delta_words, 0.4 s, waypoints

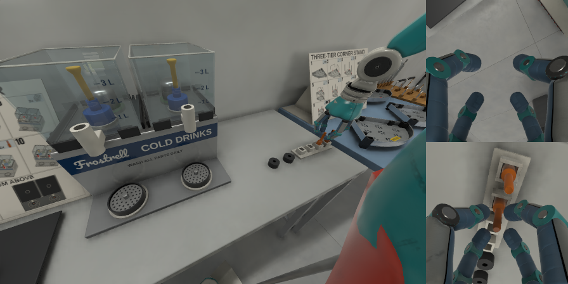R 384 289 392, -5 100 6, -17 5 -98, 24, tips 0 -19 123, 18 0 123, 0 19 123, -18 0 123. L -458 159 -195, -1 100 1, 79 0 62, 45, tips 0 30 123, 29 0 123, 0 -29 123, -29 0 123. Base. Head -38 40. Camera 1102, 0 64 77, 100 0 0

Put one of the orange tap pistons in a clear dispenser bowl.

R right 0 tipaway 0 close 11t500505500i496500500m500495500r505500500 L right 0 open 1i501500500m500499500r499500500 B500500500
